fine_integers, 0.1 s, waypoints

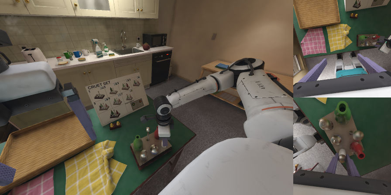R 314 -297 95, -10 -12 -99, 76 -65 0, 30. L 325 48 397, 0 0 -100, 0 -100 0, 128. Base. Head -35 37. Camera 141 -50 606, 65 -46 -60, -58 -81 0
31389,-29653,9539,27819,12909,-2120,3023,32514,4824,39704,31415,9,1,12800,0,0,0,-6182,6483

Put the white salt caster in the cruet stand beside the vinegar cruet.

31386,-29607,9013,27820,12911,-2098,2232,32494,4864,39682,31415,8,0,12800,-6,-25,-2,-6182,6484
